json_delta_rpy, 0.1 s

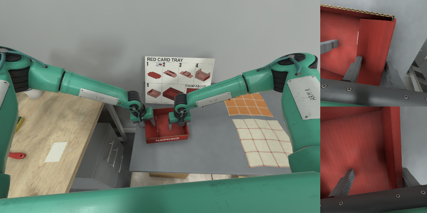R 504 -141 876, 0 -3 -100, 4 -100 3, 84. L 506 30 912, -1 -26 -96, -3 96 -26, 49. Base. Head -4 50. Camera 130 -6 1524, 63 -5 -77, -8 -100 0

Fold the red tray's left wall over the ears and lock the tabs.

{"left": {"position": {"x": -3.2, "y": 1.1, "z": -3.5}, "rotation": {"roll": 1.5, "pitch": 2.9, "yaw": -0.4}, "grip": 0.40}}
